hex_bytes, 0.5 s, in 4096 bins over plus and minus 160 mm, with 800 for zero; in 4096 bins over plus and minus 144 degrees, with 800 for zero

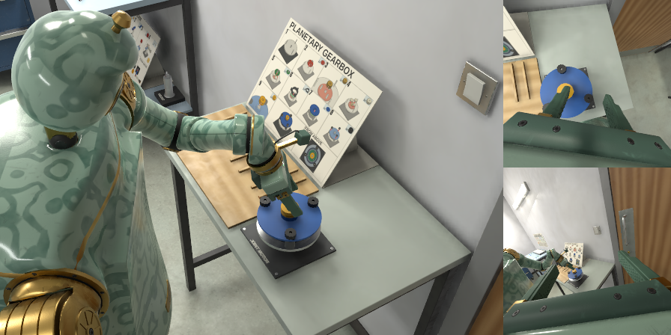R 140 549 267, 32 7 94, 94 6 -33, 110. L 93 866 822, 46 89 5, 8 1 -100, 62. Base. Camera 1867, 0 69 73, 100 0 0

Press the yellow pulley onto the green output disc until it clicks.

80080080080080080000080B8117F98008008006FC800800800
